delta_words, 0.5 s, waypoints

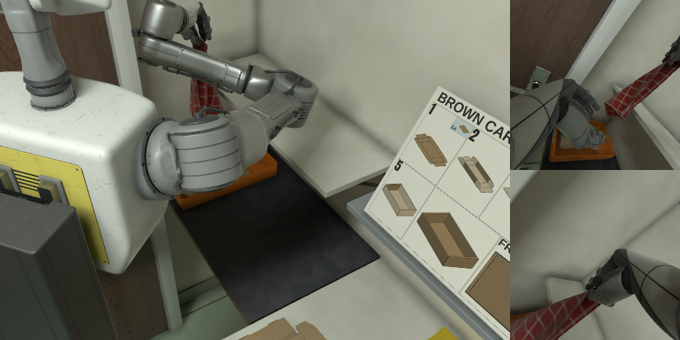R -152 564 1232, 30 87 40, 12 -45 88, 0, tips 17 40 135, 26 54 136, 6 53 136, -11 51 131. L -239 775 1082, 79 31 52, 55 0 -84, 43, tips 14 -21 134, 25 -80 135, 6 -80 136, -11 -81 131. Base. Camera 1108, 0 64 77, 100 1 0

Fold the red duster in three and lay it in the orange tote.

R up 1 tipaway 0t502518494i497489496m499494497r500500500 L left 1 down 1 near 1 close 1t500500500i500500500m500500500 B500500500
